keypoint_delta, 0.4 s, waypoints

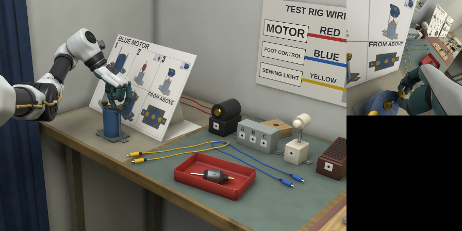R -163 499 1306, -1 100 0, 98 0 -22, 11, tips 13 33 124, 24 59 125, 6 58 126, -10 43 56, -22 42 51. Base. Camera 1477, 1 38 93, 100 -2 0

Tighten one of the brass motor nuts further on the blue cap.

R502498502494500503506500497t500495500i500504500m500504500r500500500l501500500 B500500500
